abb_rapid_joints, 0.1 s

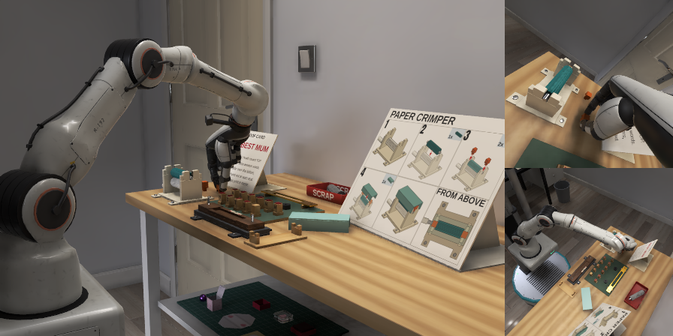R joints -23 40 68 21 71 -101, 653 405 36, 0 3 -100, 4 100 3, 3, tips 22 50 176, 23 84 177, 10 63 89, -14 59 80, -31 59 72. Torso joints 345. Camera -122 -1044 365, 51 84 -17, 85 -52 -1
MoveAbsJ [-23.2,40.1,67.5,21.2,70.9,-101.4], vmax, fine, tool0;
g_MoveTo 2.6;
Set_thumb [21.9,49.8,176.4];
Set_index [22.8,84.2,177.5];
Set_middle [9.6,63.2,89.2];
Set_ring [-14.2,59.5,79.9];
Set_little [-31.2,59.1,72.2];
Set_torso [345.1];

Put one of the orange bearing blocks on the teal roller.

MoveAbsJ [-23.3,38.8,67.5,20.3,72.2,-100.8], vmax, fine, tool0;
g_MoveTo 0.0;
Set_thumb [22.5,59.5,173.7];
Set_index [24.0,75.1,174.8];
Set_middle [9.6,64.2,89.2];
Set_ring [-14.2,61.5,78.9];
Set_little [-30.7,59.2,71.8];
